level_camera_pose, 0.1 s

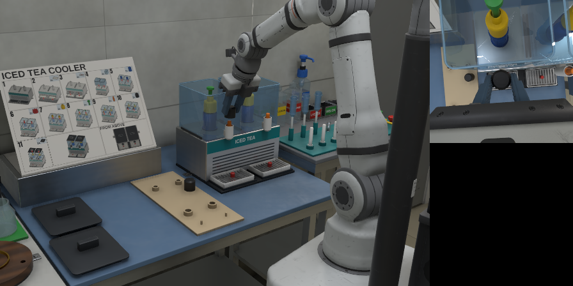R 58 453 1490, -23 92 33, 82 0 57, 33. Camera 691, 1 35 94, 100 -2 0
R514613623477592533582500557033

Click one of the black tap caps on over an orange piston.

R514617624477591533582500557000
